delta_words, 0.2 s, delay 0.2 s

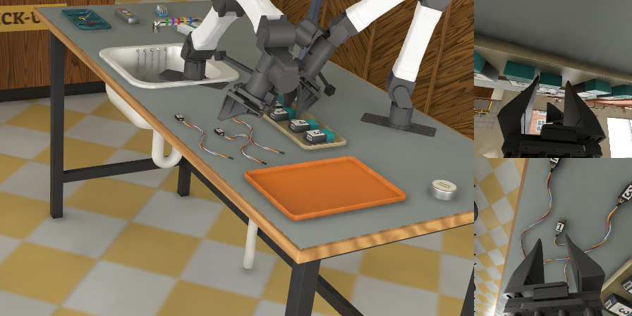R 48 725 1783, -33 94 0, 44 16 88, 44. L 227 762 1941, -51 78 -36, 56 -2 -83, 50. Camera 783, 4 43 90, 99 -10 0

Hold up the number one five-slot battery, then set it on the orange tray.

R right 0 open 1 L up 1 tipaway 0 close 22
